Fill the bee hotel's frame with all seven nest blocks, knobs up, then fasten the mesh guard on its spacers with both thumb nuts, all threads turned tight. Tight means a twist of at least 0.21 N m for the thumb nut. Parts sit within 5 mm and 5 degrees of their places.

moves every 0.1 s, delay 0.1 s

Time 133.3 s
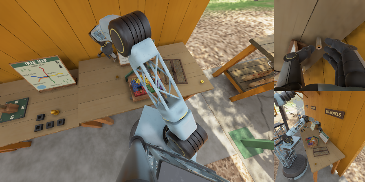C565 R438671422514596523429494570029t500473676i530525678m500525678r470525678e494552327

R500509500t500505499i500498500m500497499r500498500
R501510500t500502500i500499500m500498500r500499500
R501506500t500504500i500496500m500496500r500496500
Rt500507498i500497499m500496499r500497499
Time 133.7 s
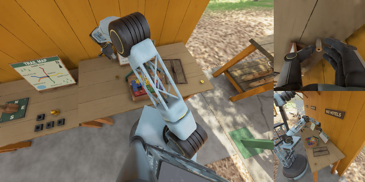C565 R439675422514596522429494570025t500475676i530524678m500523678r470524678e493554328

R500500500t500515495i500492498m500492498r500492498
Rt500502500i500498500m500498500r500499500
Rt500497501i500497501m500501500r500498501
Rt500503499i500500501m500495498r500500501
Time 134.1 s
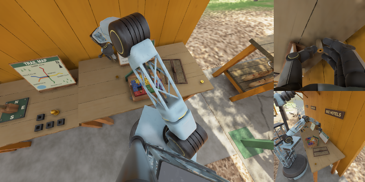C565 R439675422514596523429494570016t500482674i530519677m500521678r470518677e493554328

Rt500512495i500496498m500492497r500495498
R500499500t500516493i500495497m500491497r500494497
R500496500t500512496i500496498m500492498r500496498
R500491500t500509497m500489497r500498500
